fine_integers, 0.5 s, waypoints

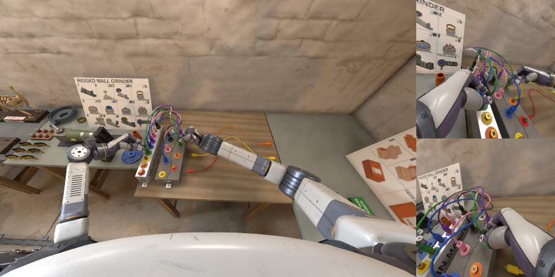R 559 138 103, 5 78 -62, 100 -4 3, 0, tips 18 38 125, 16 55 126, 7 45 63, -10 43 56, -22 42 51. L 496 301 122, 0 -83 -55, -100 4 -5, 0, tips 19 -37 125, 16 -54 126, 7 -45 64, -10 -42 57, -22 -42 52. Base. Head 0 52. Camera 120 -3 656, 62 0 -78, 0 -100 0
55902,13843,10254,-17116,-16753,-8615,0,1845,3757,12512,1610,5480,12595,652,4534,6296,-988,4289,5579,-2174,4180,5085,49619,30119,12224,15797,-16858,9047,0,1857,-3704,12528,1628,-5369,12622,658,-4497,6435,-1008,-4213,5742,-2157,-4156,5203,0,0,0,1,9006

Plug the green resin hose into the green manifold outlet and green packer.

55990,13828,8625,-17303,-16758,-8337,22,1621,5112,12044,1789,4223,12136,654,4450,6357,-1020,4235,5589,-2136,4180,5076,49709,30196,10890,15864,-16804,8834,0,1593,-5033,12086,1823,-4053,12181,658,-4478,6268,-1009,-4266,5649,-2121,-4167,5131,2,15,0,-21,9005
